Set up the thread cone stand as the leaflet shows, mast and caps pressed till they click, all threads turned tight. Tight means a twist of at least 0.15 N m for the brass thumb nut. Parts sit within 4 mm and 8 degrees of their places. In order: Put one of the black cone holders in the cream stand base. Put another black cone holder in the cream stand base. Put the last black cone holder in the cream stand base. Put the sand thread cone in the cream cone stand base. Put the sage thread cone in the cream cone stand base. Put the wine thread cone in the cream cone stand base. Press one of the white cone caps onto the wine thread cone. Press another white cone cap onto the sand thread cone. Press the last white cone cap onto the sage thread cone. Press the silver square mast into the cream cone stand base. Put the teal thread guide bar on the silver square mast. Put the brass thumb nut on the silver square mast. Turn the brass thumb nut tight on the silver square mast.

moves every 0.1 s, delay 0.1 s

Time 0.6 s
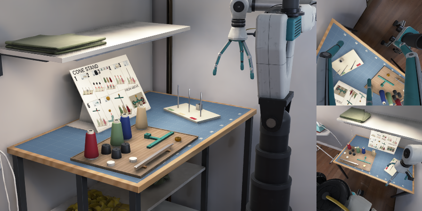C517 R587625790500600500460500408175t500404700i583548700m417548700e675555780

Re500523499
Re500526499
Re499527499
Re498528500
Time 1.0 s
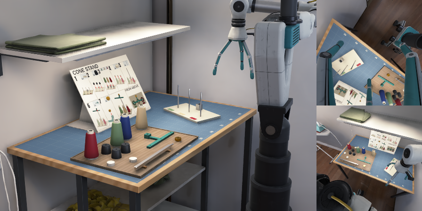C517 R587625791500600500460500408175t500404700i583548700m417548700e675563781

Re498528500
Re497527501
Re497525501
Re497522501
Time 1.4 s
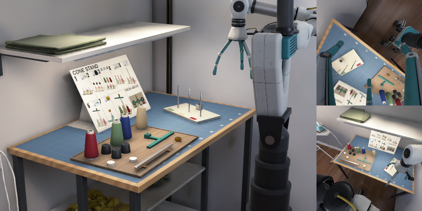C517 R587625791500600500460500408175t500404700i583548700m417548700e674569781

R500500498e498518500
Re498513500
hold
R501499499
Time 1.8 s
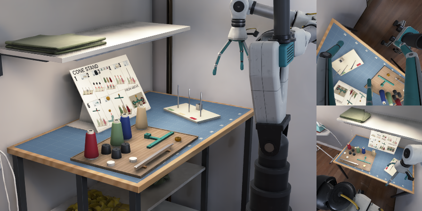C517 R587625790500600500460500408175t500404700i583548700m417548700e672576782

hold
hold
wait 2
R497500498
R491502497500498500500
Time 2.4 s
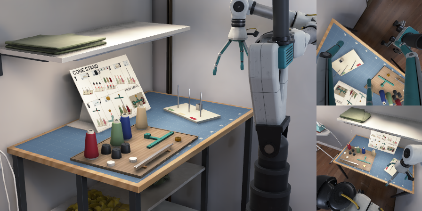C517 R587625791500600500460500408175t500404700i583548700m417548700e672576782

R482506494500496501500
R470511491499494501500e479505516
R459515487499492501500e468509523
R449518482498490501500e457510528
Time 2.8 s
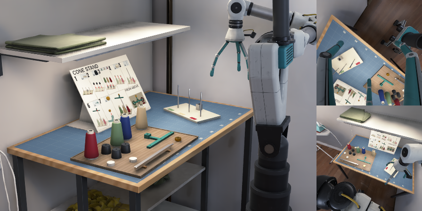C517 R583627790499600500463499407175t500404700i583548700m417548700e669576784

R441521476498488501500
R435523469498486501500
R433524463499485501500
R432525457500484501500
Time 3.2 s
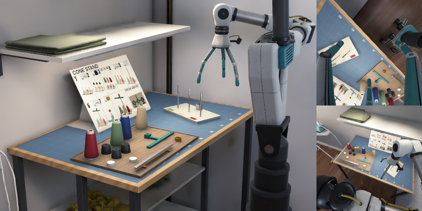C517 R566633783499600497474497403175t500404700i583548700m417548700e653579793

R435525453500484501500
R439524450501484501500e429498517
R445523450501485501500e431494511
R453520452502486501500e436489506
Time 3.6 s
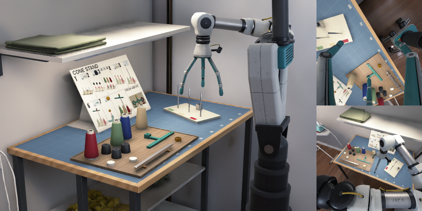C517 R546641770500600497491497400175t500404700i583548700m417548700e629580800

R461518456502487500500e443492503
R469515461502489500500e451493500
R476512467501491500500e462495499
R484509475501493500500
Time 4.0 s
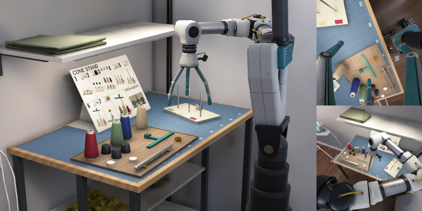C517 R532647756500600499505499400175t500404700i583548700m417548700e609577802

R490505484
hold
hold
hold
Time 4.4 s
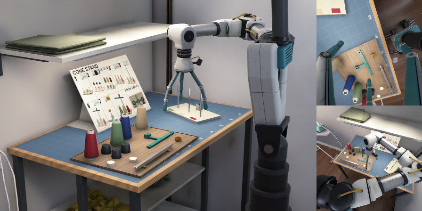C517 R528650750500600500511500401175t500404700i583548700m417548700e600576801

hold
hold
hold
R501498497
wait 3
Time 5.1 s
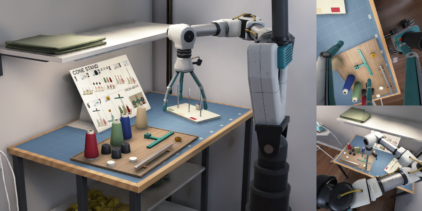C517 R528650750500600500511500401175t500404700i583548700m417548700e600576801

hold
R492502493501501502500t500504500i496498500m504498500
R483506486501503503500t500510500i491495500m509495500
R473510479502505504500t500512500i490494500m510494500
R467513474502506505500t500511500i491495500m509494500
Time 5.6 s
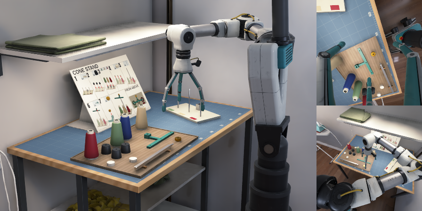C517 R524651747498600501509501400159t500414700i574543700m426543700e596577800

R463514471502506506500t500511500i490495500m509495500
R462515470502507506500t500511500i491495500m510495500
R461515470502507507500t500511500i491494500m510495500e459503488
R461515470502507506500t500511500i491494500m509494500
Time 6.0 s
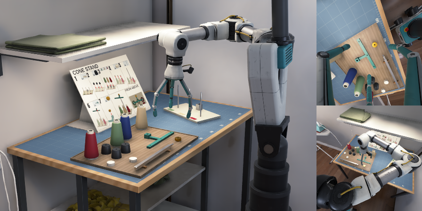C517 R512656739493600503502503400131t500428700i563536700m438536700e582578797

R462515470502507507500t500511500i490494500m509494500
R461515470502507507500t500511500i490495500m510494500
R461516470502507507500t500511500i490495500m510495500
R461516470503507506500t500511500i490494500m510495500
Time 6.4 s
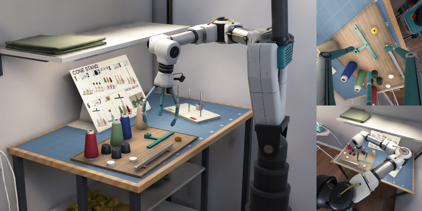C517 R500661730486599506494505400102t500443700i550529700m450529700e569579791

R461515470503507506500t500511500i490494500m510494500
R462515470503506506500t500512500i490494500m510494500e460507475
R461515470503506507500t500512500i490494500m510494500e461506473
R461515470503507507500t500510500i490494500m510494500
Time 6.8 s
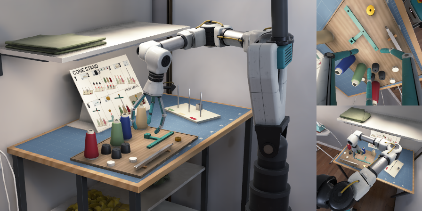C517 R488666721481598510487508401073t500459700i537522700m463522700e555582783

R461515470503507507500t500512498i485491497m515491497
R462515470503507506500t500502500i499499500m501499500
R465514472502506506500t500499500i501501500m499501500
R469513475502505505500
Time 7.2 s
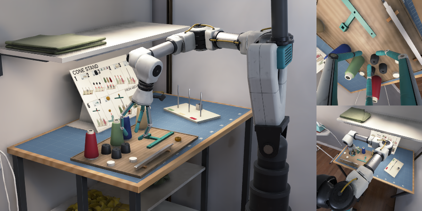C517 R477670714477596514480509403054t500466699i529516699m471516699e547583775

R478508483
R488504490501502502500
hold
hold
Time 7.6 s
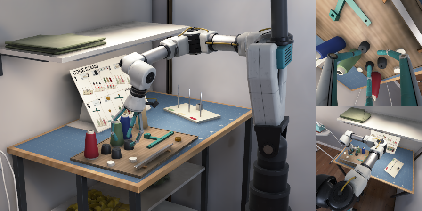C517 R470673709474595516476510404059t500464699i531518699m469518699e540586768

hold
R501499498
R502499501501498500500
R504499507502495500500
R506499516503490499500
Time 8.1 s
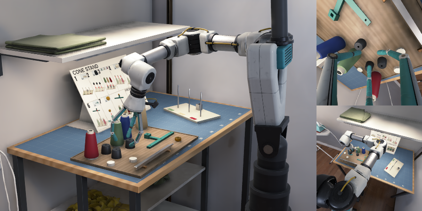C517 R470673709474595516476510404059t500464699i531518699m469518699e540586768

R509499524504485498500
R511499529504483497500
R510499527504483497500e520492520
R508499521504487498500
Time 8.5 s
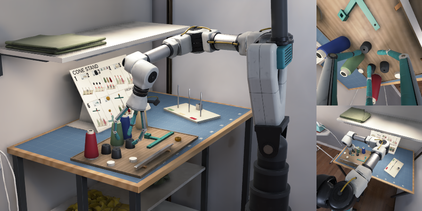C517 R472673716473595516491514401059t500464699i531518699m469518699e545585774

R505499512
R503499506502496499500
hold
hold
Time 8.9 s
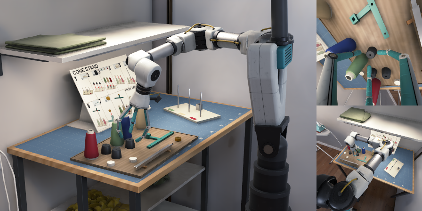C517 R474673721473595516500517401059t500464699i531518699m469518699e547583776

hold
hold
R500509498t500505500i496498500m504498500
R500518498
R500525498t500505500i496498500m504498500
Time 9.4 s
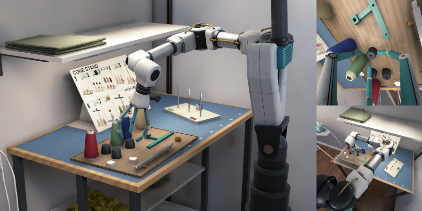C517 R474674721473595516500517401054t500467699i529517699m471517699e547584776

R500524499t500505500i496497500m504498500
R500517499t500505500m504498500
Rt500505500i496498500m504497500
Rt500505500i496498500m504497500
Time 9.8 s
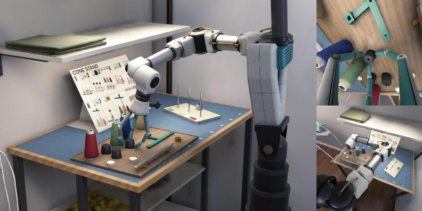C517 R474681721473595517500517401044t500473699i525514699m475515699e547587775

R501501499500500500500t500505500m504498500
Rt500505500i497498501m504498500
Rt500502499i498499500m503498499
Rt500509497i489494497m511493496
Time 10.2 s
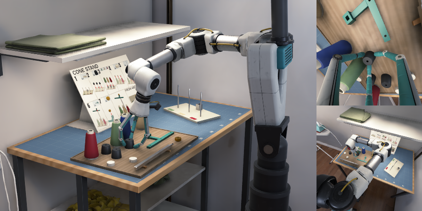C517 R474682720473595516500517401035t500478700i521512699m479513700e547588775

Rt500515495i481489494m520488493
R500498500t500518494i479488492m522487492
R502489503
R506480508
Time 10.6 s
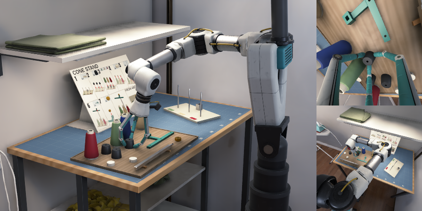C517 R474682721474595516500517401032t500479698i519512698m480512699e547588775

R515472521t500510497i487492496m515490495
R525469535500499500500
R532472548e550482537
R537475555499499499500e559484539
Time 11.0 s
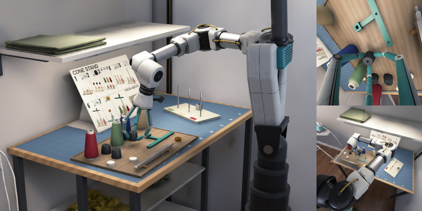C517 R479673730473595516501517401032t500479698i519511699m480512699e556583783

R539479558e564486537
R540481560500499499500e567490533
R540482560500498499500e570493529
R539483561e571494525
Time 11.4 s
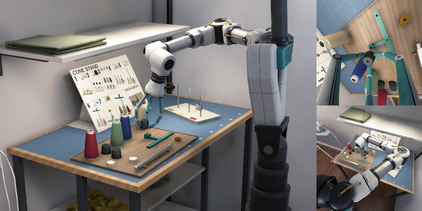C517 R491668748474595515502516401032t500479698i519511699m480512699e576579794

R538483561
R536483562500499499500
R534483563500499499500
R533483564
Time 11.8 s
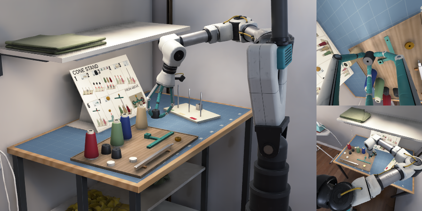C517 R502663768474595514504516401032t500479698i519511699m480512699e597578800

R531483566500499499500
R529482566500499499500e553499501
R527482567500499499500
R525482568500499499500
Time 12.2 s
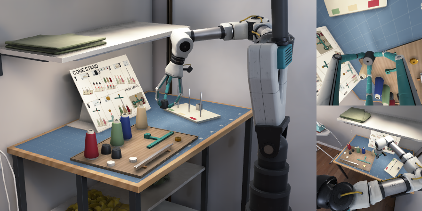C517 R510658789475596514505515401032t500479698i519511699m480512699e614578802

R523483569500499499500
R521483570
R519483570501499499500t500510498i486492495m514489495
R518483570501498499500
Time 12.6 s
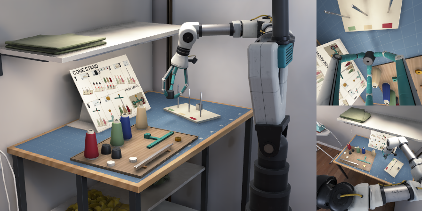C517 R516654807475596513506515401032t500479698i519511699m480512699e622578801

R517482570
R516483570
R517484569500499500500
R516487567500499500500
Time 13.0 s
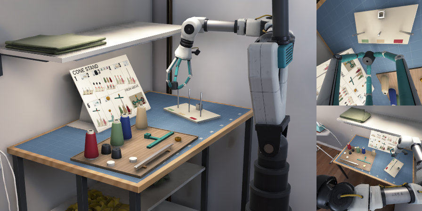C517 R521648832476596512508515401032t500478699i519511698m479511699e625578801

R514494556e491498502
R510501543
R506503526
R504501513
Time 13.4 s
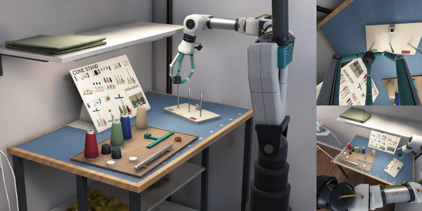C517 R524648848476596511509514401032t500478699i519511698m479511699e623578801

R502499504
hold
hold
Ri487492496m515491495
hold
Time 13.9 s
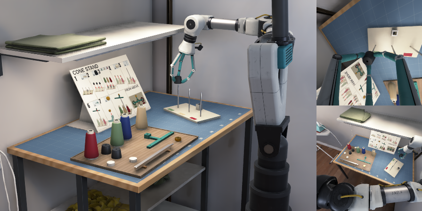C517 R525648849476596512509515402032t500478699i519511698m479511699e623578801

R501501497
R502504497
R502510497
R502516497
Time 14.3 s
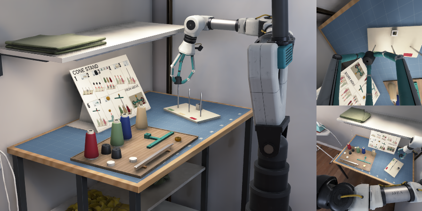C517 R525650849476596512509515402032t500478699i519511698m479511699e624578801

R501525498
R501535498
R500546499500499500500
R500554499
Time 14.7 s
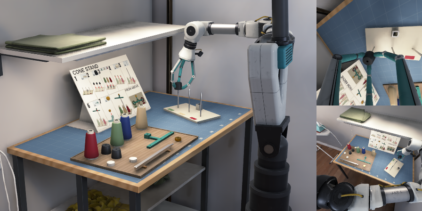C517 R525657849476596512509515402032t500478699i519511699m480511699e624580801

R500555498i487491495
R501551498
R501541498
R501530499
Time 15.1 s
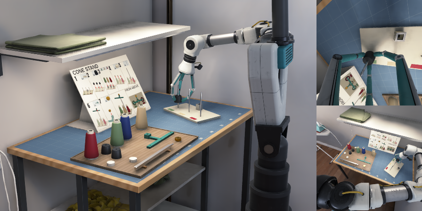C517 R525676849476596512510515402032t500478699i520511699m480512699e621584801

R501518498
hold
hold
hold
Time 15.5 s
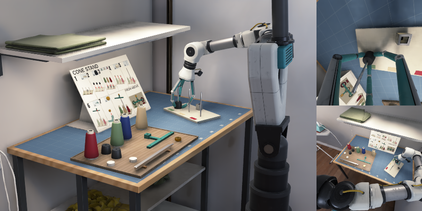C517 R525680849476596512510515402032t500478699i519511699m480512699e620586801

hold
Rt500505499i493496498m507495498
R500499499500501500500t500501500i500500501m500500501
Rt500499500i501500500m499501500
R500499499500500500500t500499500i501501500m499501500
R500498498t500498499i502501499m498501499
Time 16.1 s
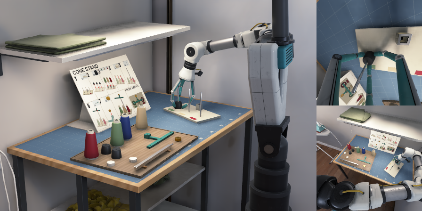C517 R525681849476596512509515402036t500477699i521512699m478513699e620586801

R500494498t500497500m498501500
R501484498t500491500i509505500m493504500
R502471498t500490501i509505501m493504501
R503455497e507487500
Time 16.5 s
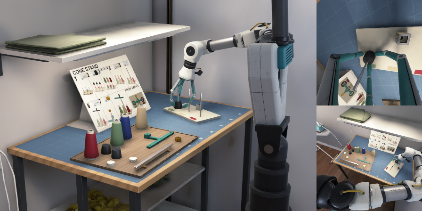C517 R525679849476596512510515402048t500470699i526515699m474515699e621586801

R504441496m497501500
R504431494t500499500
R503427490500499499500
R499429479500498499500
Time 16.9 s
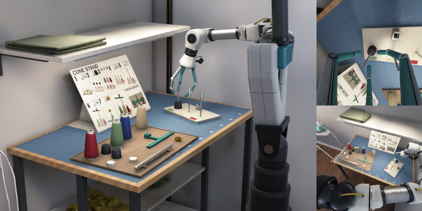C517 R526662848475596512510515402057t500465700i531517699m469517699e624581801

R494436467501496498500
R487450452501494498500
R482466441502492498500
R478482434502491498500
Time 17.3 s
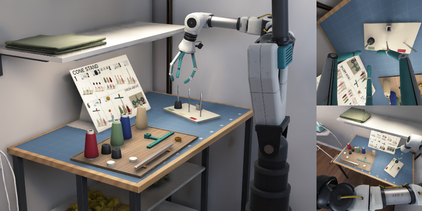C517 R524643838476596512514516402058t500465700i531517699m469517699e626578801

R476494430502490498500
R475501428502490498500e484496502
R474505428502489498500e478494502
R474506428502489497500
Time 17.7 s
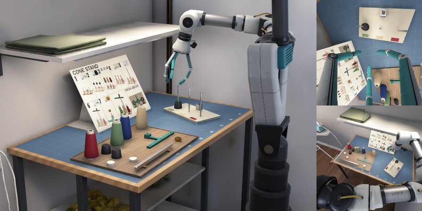C517 R517641817477597512524518405058t500465700i531517699m469517699e623576801

R473506428501489498500
R472507428501490498500
R470507429502490498500
R469507430502490498500e453493498
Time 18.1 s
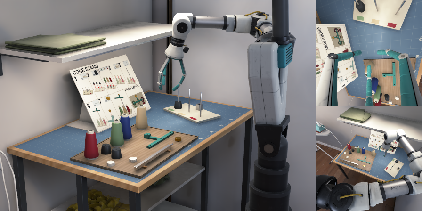C517 R509644796478597512535519408058t500465700i531517699m469517699e614575802

R467506430502489498500
R466506431502489498500
R465506432502490499500
R464506433502490499500
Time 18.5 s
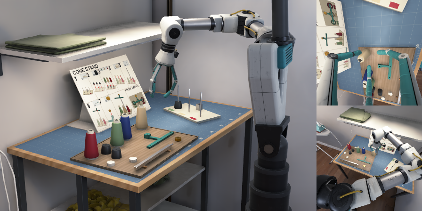C517 R498646772479597512547521414058t500465700i531517699m469517699e594572799

R462506434503490499500
R460506435503490499500e437496479
R459506436503490499500e437495475
R458506437502490499500
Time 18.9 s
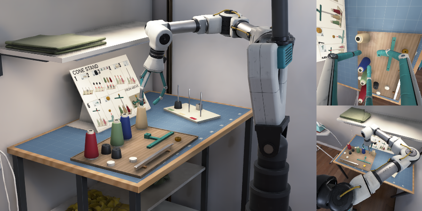C517 R486649752479597513556523420058t500465700i531517699m469517699e574571793

R457506437502490499500
R455506438502490499500
R455507438503489500500
R455507438503490500500
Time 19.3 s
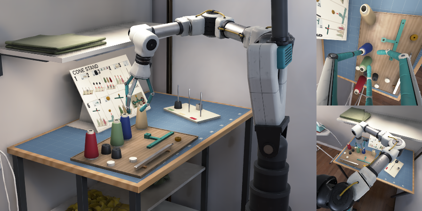C517 R472651734479597513564523427058t500465700i531517699m469517699e555571782

R455509439503490500500
R456514440503490500500e449507450
R458522443503490500500
R464535451502492500500
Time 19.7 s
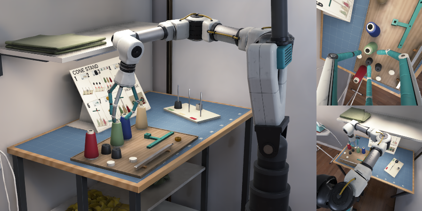C517 R460654717479597513571525434058t500465700i531517699m469517699e542572770

R471545461501494500500
R482547475501496500500
R491543486
R497529494
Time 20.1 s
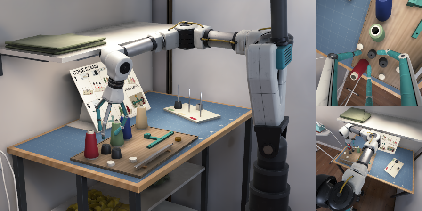C517 R452669706479597514575525439058t500465700i531517699m469517699e531580756

R500516497
hold
R501501499500500501500
hold
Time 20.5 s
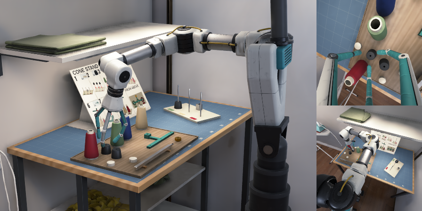C517 R451673705478597514576525440058t500465700i531517699m469517699e530582755

hold
R500509500t500503500i498499500m502499500
R500518500t500505500i496498500m504498500
R500525500t500505500i496498500m504498500
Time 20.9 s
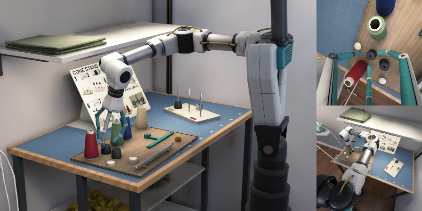C517 R451675705478597514575526440053t500468700i529516699m471516699e530584755

R500525500t500505500i496498500m504498500
R501517499t500505500i496498500m504498500
R501509499t500505500i496498500m504498500
Rt500505500i496498500m504498500
